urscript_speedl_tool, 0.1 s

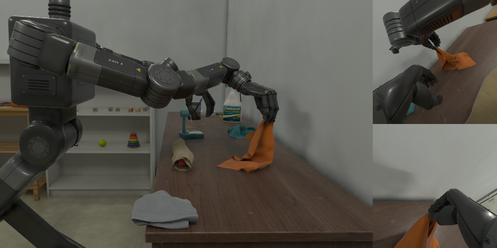R 276 160 969, 24 95 -19, 75 -31 -58, 0, tips 15 43 124, 25 50 126, 4 48 125, -13 47 121, -28 49 109. L 57 171 1107, 22 97 -9, -91 24 33, 34, tips 15 -22 125, 21 -72 126, 4 -71 126, -13 -72 122, -27 -74 109. Base. Camera 1108, 0 18 98, 100 -1 0

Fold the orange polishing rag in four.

speedl(in_tool([-0.008, 0.006, -0.013, 0.00, 0.00, 0.00]), a=5) # right
rq_move(255) # right
set_thumb([0.000, 0.000, 0.000]) # right
set_index([0.000, 0.000, 0.000]) # right
set_middle([0.000, 0.000, 0.000]) # right
set_ring([0.000, 0.000, 0.000]) # right
set_little([0.000, 0.000, 0.000]) # right
speedl(in_tool([0.000, 0.000, 0.000, 0.00, 0.00, 0.00]), a=5) # left
rq_move(164) # left
set_thumb([0.000, 0.000, 0.000]) # left
set_index([0.000, 0.000, 0.000]) # left
set_middle([0.000, 0.000, 0.000]) # left
set_ring([0.000, 0.000, 0.000]) # left
set_little([0.000, 0.000, 0.000]) # left
set_base([0.000, 0.000, 0.00])
